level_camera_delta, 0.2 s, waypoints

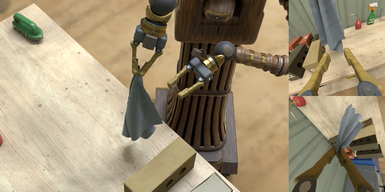R -10 996 797, -30 85 -43, 95 24 -19, 2. L 115 1222 898, -79 28 -55, -57 0 82, 40. Camera 1422, 0 82 58, 100 -1 0

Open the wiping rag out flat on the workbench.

R506496520498518485498 L497514508500500504504
